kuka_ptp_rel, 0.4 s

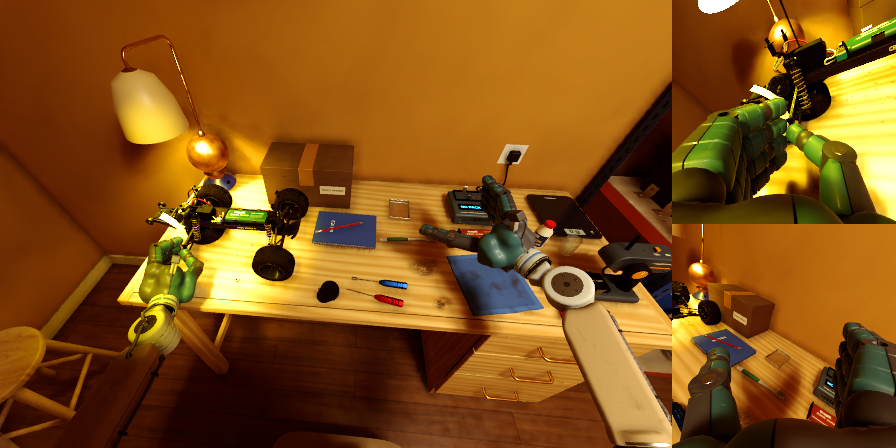R joints 3 27 100 81 -29 22, 627 -262 222, 87 48 -13, 49 -82 28, 156, tips 0 -96 181, 43 93 184, 14 93 184, -14 93 184, -43 93 184. L joints -11 22 93 -57 -20 143, 541 495 79, 91 37 -20, 24 -85 -48, 0, tips 0 17 181, 43 -6 180, 14 -6 180, -14 -6 180, -43 -6 180. Torso joints 544. Camera 99 7 695, 70 6 -71, 8 -100 0

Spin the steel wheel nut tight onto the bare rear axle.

R: PTP_REL {A1 -0.09, A2 0.01, A3 0.16, A4 -0.02, A5 0.02, A6 0.04}
L: PTP_REL {A1 -0.13, A2 0.04, A3 0.13, A4 -0.12, A5 -0.02, A6 0.17}
L: GRIP(14.4)
L: SET_thumb({thumb_x 0.0, thumb_y 3.6, thumb_z -0.9})
L: SET_index({index_x 0.0, index_y -7.5, index_z 1.9})
L: SET_middle({middle_x 0.0, middle_y -6.5, middle_z 1.9})
L: SET_ring({ring_x 0.0, ring_y -7.4, ring_z 1.8})
L: SET_little({little_x 0.0, little_y -6.5, little_z 1.9})
